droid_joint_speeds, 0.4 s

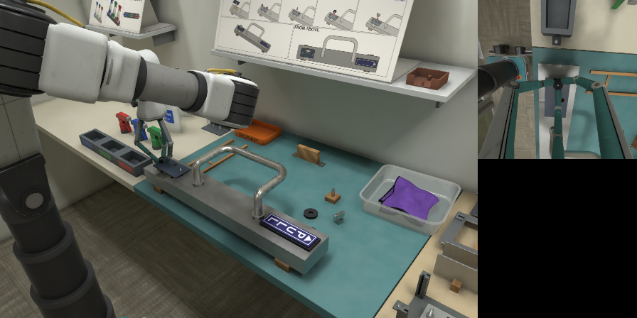R joints 62 14 -91 112 61 -93 126, 406 97 89, 0 0 -100, 88 -47 0, 14, tips 0 -13 197, 13 7 199, -10 8 198. Torso joints 453. Base. Camera -146 -763 672, 61 59 -52, 66 -75 -8

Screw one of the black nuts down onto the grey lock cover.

[-0.01, 0.00, 0.02, -0.01, 0.01, -0.02, 0.06, 0.86, 0.000, 0.000, 0.000, -0.002, 0.003, -0.003, -0.003, -0.004, -0.002, 0.000, 0.000, 0.000, 0.000]
